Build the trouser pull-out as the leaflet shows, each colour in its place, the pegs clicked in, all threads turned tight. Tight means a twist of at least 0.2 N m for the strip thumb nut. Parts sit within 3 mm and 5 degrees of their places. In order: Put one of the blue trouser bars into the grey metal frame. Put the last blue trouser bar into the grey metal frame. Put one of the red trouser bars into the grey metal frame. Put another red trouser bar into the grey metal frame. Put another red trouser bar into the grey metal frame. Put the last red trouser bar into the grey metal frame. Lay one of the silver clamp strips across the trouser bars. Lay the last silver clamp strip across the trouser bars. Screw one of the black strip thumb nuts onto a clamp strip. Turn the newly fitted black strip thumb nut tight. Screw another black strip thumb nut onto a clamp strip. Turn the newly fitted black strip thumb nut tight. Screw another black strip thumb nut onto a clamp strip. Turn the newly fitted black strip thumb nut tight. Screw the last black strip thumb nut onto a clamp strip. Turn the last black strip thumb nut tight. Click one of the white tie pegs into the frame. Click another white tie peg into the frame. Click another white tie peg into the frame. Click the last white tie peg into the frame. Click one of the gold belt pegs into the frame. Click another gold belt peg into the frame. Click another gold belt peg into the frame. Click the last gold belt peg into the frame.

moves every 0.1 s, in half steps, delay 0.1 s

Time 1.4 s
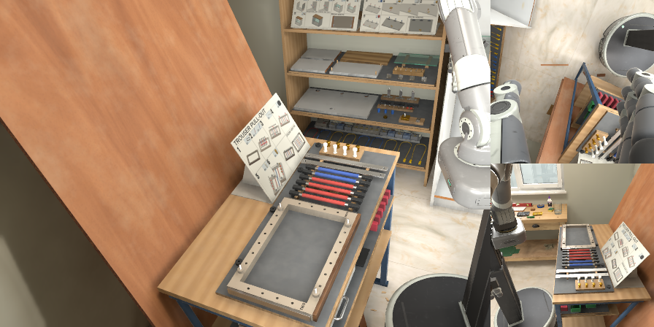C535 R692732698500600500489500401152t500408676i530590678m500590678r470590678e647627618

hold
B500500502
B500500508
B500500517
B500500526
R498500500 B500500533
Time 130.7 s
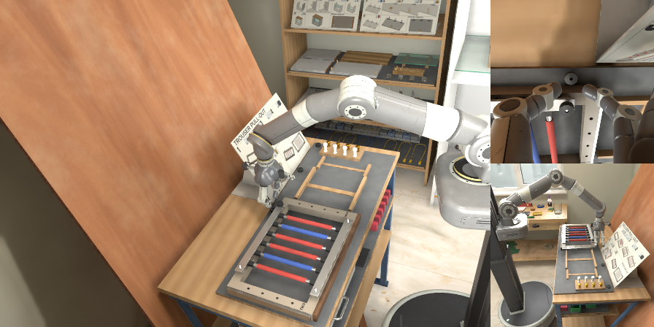C535 R486779587503600504551495586032t500471676i530623658m500526678r470625657e554657540

hold
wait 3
R500514502
R500526504
R500534502
R500532502
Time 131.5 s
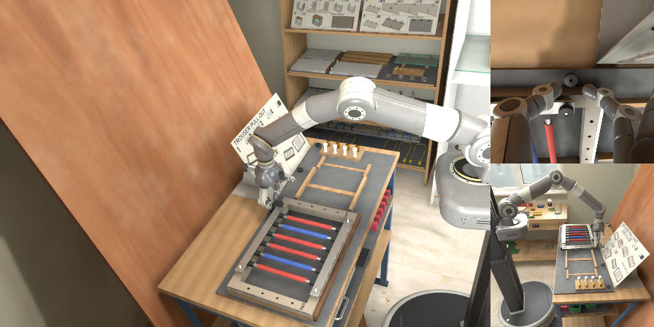C535 R486782588503600504550495586032t500471676i530623658m500526678r470625657e554658541

R500530500
R500526500t500505500m500497500
R500516500m500496500
R500506500t500505500
Rt500505500m500496500
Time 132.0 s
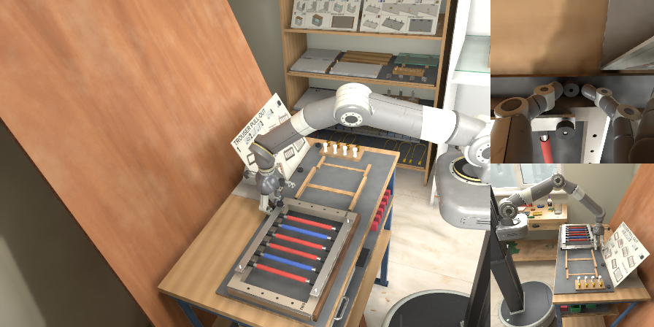C535 R486789588503600504550495586027t500474676i530623658m500524678r470625657e552663542

Rt500505500m500496500
Rt500503499i500501499m500497499
R502502500t500507497i500498501m500490496r500497503
Rt500510496i500494505m500484494r500493506
Rt500511496i500492507m500483494r500491508
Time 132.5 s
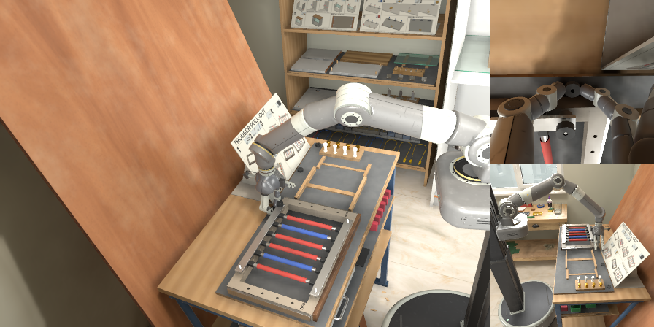C535 R486789588502600504550495586021t500477676i530620661m500522678r470623658e552663542

R500496500t500511496i500493505m500483494r500492506
R500474500i500494504r500492506
R500446500t500508497i500495503m500489496r500493505
R500424500t500505498i500493504m500493498
R500414500i500493504
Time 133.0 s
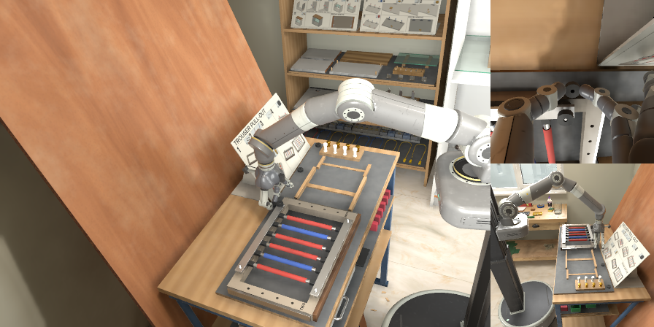C535 R486782588502600504550495586020t500478676i530609669m500521677r470607671e553659541

R502410500500496498500i500494504m500492498
R506410497500492498500t500507498i500494503m500490497
R513414491500484500500t500508498m500488496
R521418488500474500500t500509497m500486495r500502499
R528430485500468498500t500510497i500497501m500484494
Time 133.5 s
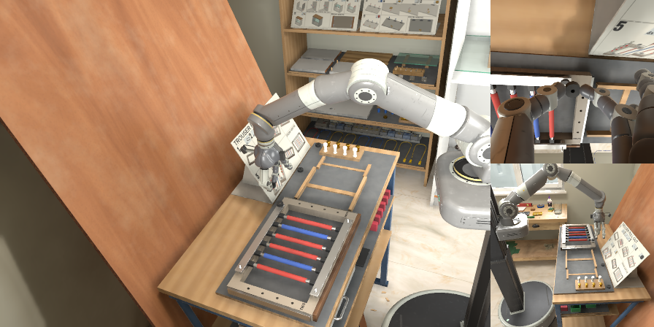C535 R488757587501600505542495591021t500478676i530599674m500522678r470606672e561644538

R532444483500462498500t500511496i500496502m500482493
R541452476498450498500i500496502
R553454472498436498500
R568462463500416498500m500483494
R581472457500402498500
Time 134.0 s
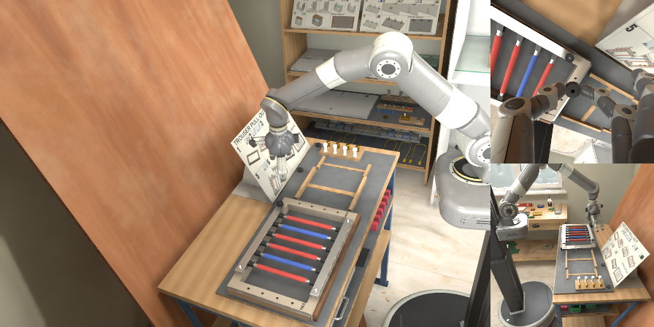C535 R500742580499600505493495600020t500478676i530595676m500521677r470608670e575627537

R586484453500396498500
R586492453500394498500
R581498457498394498500
R575500460498396498500
R566500465500398498500
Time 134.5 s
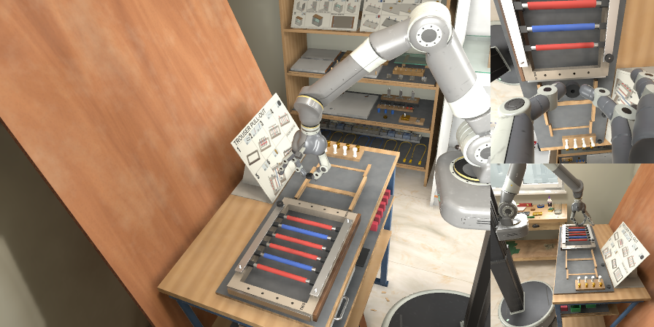C535 R523739568495600503411494546020t500478675i530595676m500521677r470608670e598611539

R560500466500400498500
R552500469498402496500
R545500475498402496500
R538500480500404498500
R536500482500404500500
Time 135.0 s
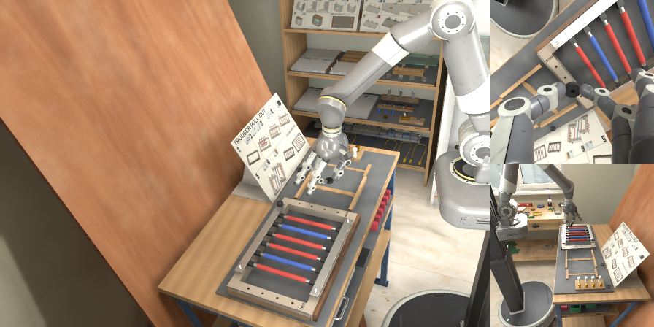C535 R538739559496600498412495453020t500478675i530595676m500521677r470608670e612605540

R530500483498404498500
R524500484500406498500
R519502488500404500500
R517502488500402500500
R515508490500400498500
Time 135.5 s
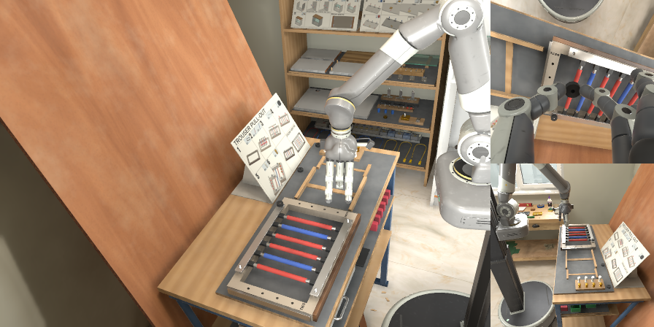C535 R546740555498600496486495401020t500478675i530595676m500521677r470608670e617604540

R513520491500400498500
R513534491500406498500
R511544493500422500500
R509550493500442500500
R507552495500458500500
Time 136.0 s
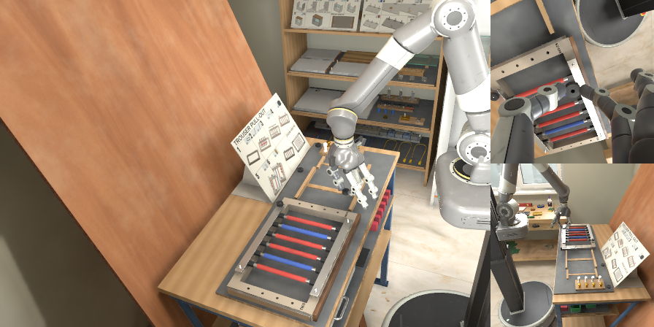C535 R549748552503600497565495425020t500478675i530595676m500521677r470608670e614605543

R504554496500472500500
R502554498500482500500
R502552498500486502500
R502552500500492502500
R502550500500496500500
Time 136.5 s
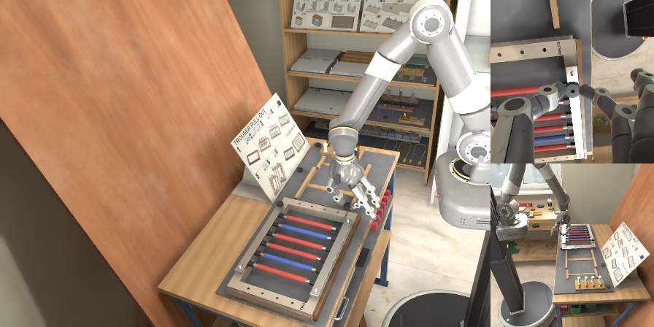C535 R550763552504600497581495442020t500478675i530595676m500521677r470608670e603611549

R500548500
R500538500
R502520500
Rt500510497
Rt500506498i500499500m500489496
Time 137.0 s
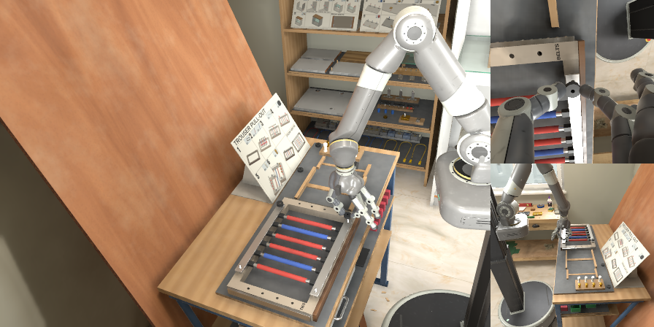C535 R550773552504600497582495443020t500478675i530595676m500521677r470608670e594616553

Rt500504499m500492498
Ri500501499r500501499
R500504498i500503499
R502508498i500503499
R502510500i500502499r500498501
R500508500r500496502
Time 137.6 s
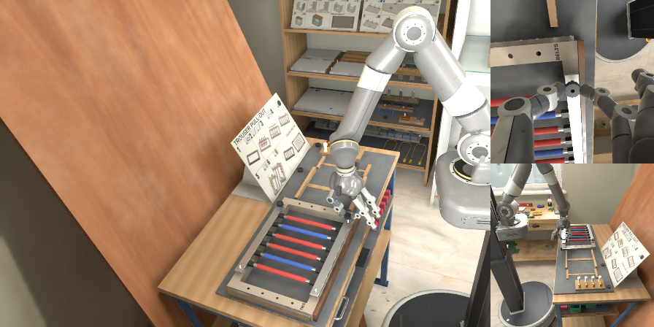C535 R551774552504600497582495442021t500477676i530597676m500522678r470608670e593617553

hold
R500502500r500496502
R500500500i500501500r500496502
hold
R500502500r500496502
